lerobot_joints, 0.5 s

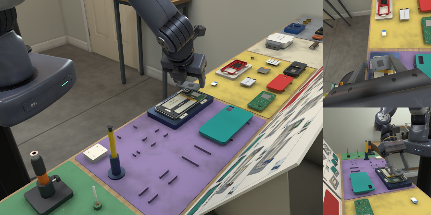R joints -14 52 89 54 43 65, 506 242 65, 1 57 -82, 100 -3 -1, 71. Torso joints 545. Base. Camera 713 -456 449, -33 77 -55, 92 38 -1
{"j1.pos": -14.5, "j2.pos": 51.7, "j3.pos": 88.9, "j4.pos": 53.6, "j5.pos": 42.8, "j6.pos": 64.5, "grip.pos": 65, "t1.pos": 545.2, "forward.pos": 0.0, "left.pos": 0.0, "turn_left.pos": 0.0}

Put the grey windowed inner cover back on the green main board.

{"j1.pos": -16.3, "j2.pos": 51.9, "j3.pos": 92.2, "j4.pos": 64.0, "j5.pos": 31.2, "j6.pos": 70.0, "grip.pos": 60, "t1.pos": 545.2, "forward.pos": -0.1, "left.pos": -0.2, "turn_left.pos": 0.0}
